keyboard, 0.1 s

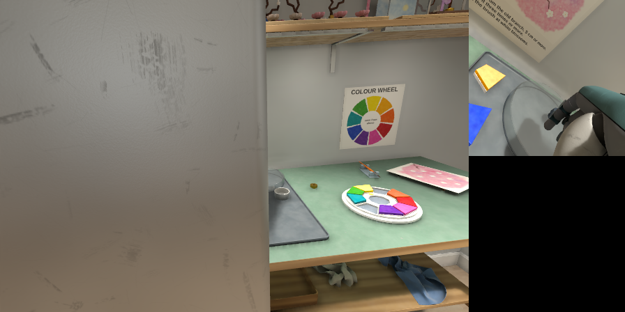R 26 316 740, 8 99 7, 25 -9 96, 37, tips 15 11 124, 15 82 125, 7 44 74. Base. Camera 406, -2 31 95, 100 6 0

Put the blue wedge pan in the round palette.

> a20 f7 w7 k1 q4 l1
